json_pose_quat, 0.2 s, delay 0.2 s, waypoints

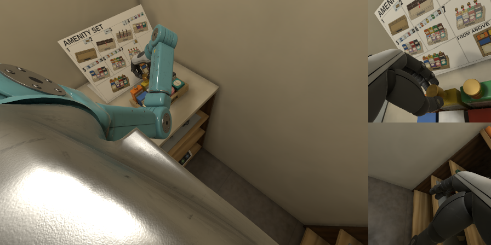R 138 -321 735, 0 0 -100, 88 -48 0, 96, tips 15 -12 123, 21 106 124, 4 106 125. L 390 527 985, -2 4 -100, 45 -89 -5, 18, tips 16 -30 124, 24 -63 125, 7 -64 125. Base. Head 40 58. Camera 85 44 1473, 40 34 -85, 65 -76 0
{"right": {"position": [0.138, -0.321, 0.735], "rotation": [0.000, -0.860, -0.511, 0.002], "gripper": 0.096, "thumb": [0.015, -0.012, 0.123], "index": [0.021, 0.106, 0.124], "middle": [0.004, 0.106, 0.125]}, "left": {"position": [0.390, 0.527, 0.985], "rotation": [0.022, -0.973, -0.230, 0.007], "gripper": 0.018, "thumb": [0.016, -0.030, 0.124], "index": [0.024, -0.063, 0.125], "middle": [0.007, -0.064, 0.125]}, "base": [0.000, 0.000, 0.000], "head": [0.702, 1.016]}

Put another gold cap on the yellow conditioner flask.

{"right": {"rotation": [-0.002, -0.858, -0.514, 0.003]}, "left": {"position": [0.390, 0.527, 0.976], "rotation": [0.024, -0.973, -0.230, 0.004], "gripper": 0.004, "thumb": [0.016, -0.040, 0.122], "index": [0.023, -0.058, 0.124], "middle": [0.006, -0.059, 0.124]}, "head": [0.699, 1.015]}
